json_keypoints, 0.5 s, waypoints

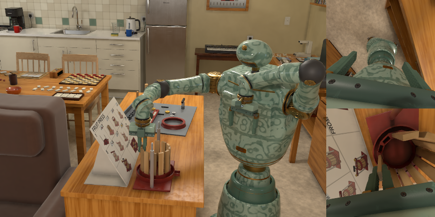R 635 -210 128, 2 0 -100, -64 77 -1, 9. L 287 73 226, 0 0 -100, 0 -100 0, 110. Base. Camera 1534 828 832, -66 -67 -35, -72 70 2
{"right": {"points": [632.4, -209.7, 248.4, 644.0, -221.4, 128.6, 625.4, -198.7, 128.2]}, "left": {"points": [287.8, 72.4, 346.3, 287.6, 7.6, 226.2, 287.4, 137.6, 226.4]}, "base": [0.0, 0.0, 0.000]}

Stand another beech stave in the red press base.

{"right": {"points": [633.8, -210.0, 247.8, 654.3, -233.5, 128.0, 615.8, -186.8, 127.5]}, "left": {"points": [287.9, 72.2, 346.4, 287.7, 7.4, 226.3, 287.5, 137.4, 226.6]}}
